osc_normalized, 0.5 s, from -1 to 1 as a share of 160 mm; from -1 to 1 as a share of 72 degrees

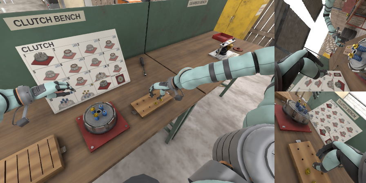R 427 -348 91, 8 6 -99, 85 52 10, 19, tips 13 23 104, 20 55 105, 6 55 105. L 538 20 195, 31 -65 -70, 11 75 -65, 5, tips 13 -27 105, 13 -52 106, 6 -37 62. Base. Head -29 41. Camera 117 -43 550, 60 -37 -71, -48 -87 5

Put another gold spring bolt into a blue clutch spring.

[0.007, -0.111, -0.225, -0.003, 0.001, 0.077, 0.52, 0.000, 0.000, 0.000, 0.000, 0.000, 0.000, 0.000, 0.000, 0.000, 0.002, -0.003, -0.001, 0.002, 0.000, 0.000, 0.88, 0.000, 0.000, 0.000, 0.000, 0.000, 0.000, 0.000, 0.000, 0.000, 0.000, 0.000, 0.000, 0.000, 0.000]
